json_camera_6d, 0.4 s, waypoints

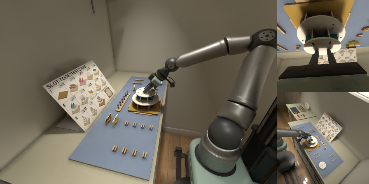R 46 -13 801, -60 59 53, -25 50 -83, 28. Base. Camera 518, -3 -86 -50
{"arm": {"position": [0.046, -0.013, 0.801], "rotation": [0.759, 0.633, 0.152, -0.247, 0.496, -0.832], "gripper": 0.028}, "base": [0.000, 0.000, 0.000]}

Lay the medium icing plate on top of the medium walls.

{"arm": {"position": [0.046, -0.013, 0.805], "rotation": [0.760, 0.632, 0.152, -0.245, 0.495, -0.834], "gripper": 0.022}, "base": [0.000, 0.000, 0.000]}
